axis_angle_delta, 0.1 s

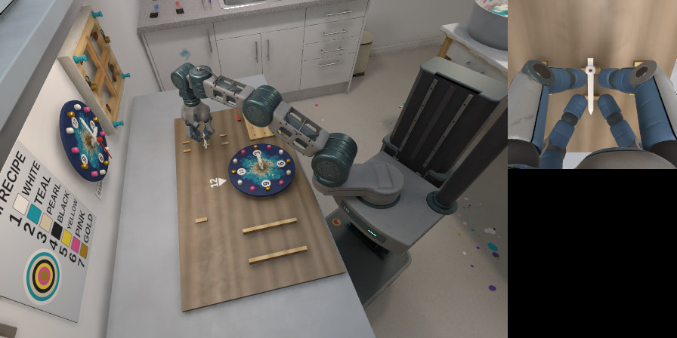R 415 -578 84, 0 0 -100, 36 -93 0, 25, tips 0 -22 157, 22 0 158, 0 22 157, -23 0 157. Base. Camera 678 224 839, -33 -54 -77, -81 58 -6

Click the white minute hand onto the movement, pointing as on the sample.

position: -0.1 0.1 -1.3; rotation: -0.96 -0.08 -0.28 0.1; thumb: 0.0 0.0 0.0; index: 0.0 0.0 0.0; middle: 0.0 0.0 0.0; ring: 0.0 0.0 0.0
base: 0.0 0.0 0.0
